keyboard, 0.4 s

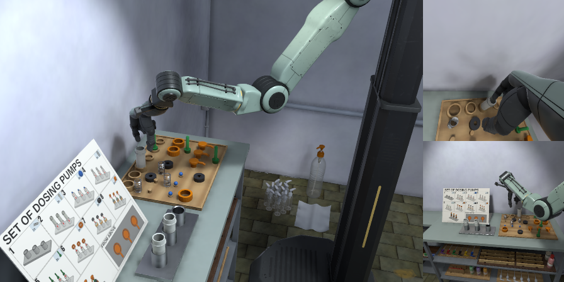R -193 727 1244, 1 100 -1, -62 1 78, 34, tips 20 19 149, 20 92 150, 8 52 89, -14 48 79. Camera 883, 2 50 87, 100 -4 0

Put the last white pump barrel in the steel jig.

> a18 f27 w51 e2 x1
